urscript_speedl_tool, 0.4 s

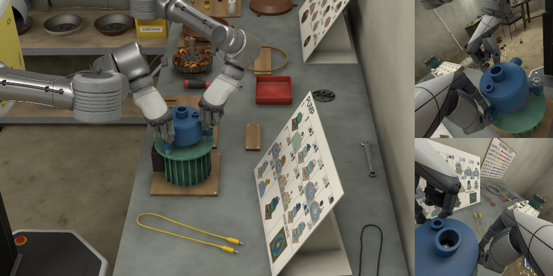R -152 1072 1469, 12 99 6, 42 0 -91, 1, tips 16 37 134, 19 62 135, 7 47 69, -11 45 62. L -38 1072 1524, -10 99 6, 57 1 82, 1, tips 17 -38 134, 18 -63 135, 7 -47 70, -11 -45 62. Base. Camera 1246, -2 59 81, 100 4 0

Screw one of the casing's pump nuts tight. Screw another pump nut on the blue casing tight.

speedl(in_tool([0.002, 0.000, -0.001, 0.19, 0.01, -1.36]), a=5) # right
rq_move(248) # right
set_thumb([0.000, -0.015, 0.003]) # right
set_index([0.005, 0.014, 0.002]) # right
set_middle([0.000, 0.000, 0.000]) # right
set_ring([0.000, 0.000, 0.000]) # right
speedl(in_tool([0.001, 0.004, 0.001, 0.16, -0.01, -1.35]), a=5) # left
rq_move(249) # left
set_thumb([-0.001, 0.013, 0.001]) # left
set_index([0.000, -0.011, 0.002]) # left
set_middle([0.000, 0.000, 0.000]) # left
set_ring([0.000, 0.000, 0.000]) # left
set_base([0.000, 0.000, 0.000])
